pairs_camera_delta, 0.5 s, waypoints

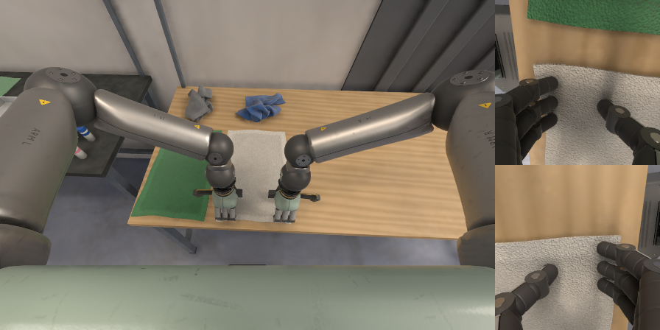R 121 152 706, 0 53 85, -4 85 -53, 42, tips 0 -31 145, 23 29 146, 0 29 146, -23 29 147. L -68 147 710, 0 54 84, 5 -84 54, 42, tips 0 31 145, 23 -29 146, 0 -29 147, -23 -29 147. Base. Head 0 57. Camera 1500, 0 -54 -84

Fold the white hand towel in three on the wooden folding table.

R: position x=+0 y=+3 z=+4 grip=+1 thumb thumb_x=+0 thumb_y=+0 thumb_z=+0 index index_x=+0 index_y=+0 index_z=+0 middle middle_x=+0 middle_y=+0 middle_z=+0 ring ring_x=+0 ring_y=+0 ring_z=+0 | L: position x=+0 y=+3 z=+4 grip=-1 thumb thumb_x=+0 thumb_y=-1 thumb_z=+0 index index_x=+0 index_y=+0 index_z=+0 middle middle_x=+0 middle_y=+0 middle_z=+0 ring ring_x=+0 ring_y=+0 ring_z=+0 | base forward=+0 left=+0 turn_left=+0.0
